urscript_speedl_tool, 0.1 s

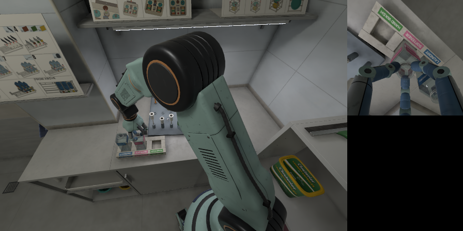R -190 584 367, -1 100 0, -96 -1 -27, 23, tips 0 -19 146, 17 10 146, -17 10 146. Base. Camera 1561, 0 76 65, 100 0 0

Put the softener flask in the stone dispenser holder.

speedl(in_tool([0.000, 0.000, 0.021, 0.00, 0.00, 0.00]), a=5)
rq_move(213)
set_thumb([0.000, 0.000, 0.000])
set_index([0.000, 0.000, 0.000])
set_middle([0.000, 0.000, 0.000])
set_base([0.000, 0.000, 0.00])
